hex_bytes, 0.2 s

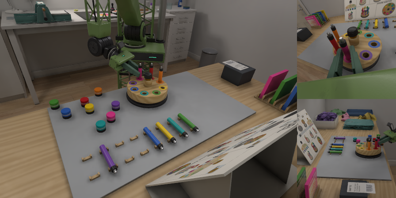R -8 353 694, 81 32 -49, -52 0 -86, 20. Base. Camera 442, 3 57 82, 100 -6 0

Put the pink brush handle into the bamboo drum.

800800800800800800C1F800800800
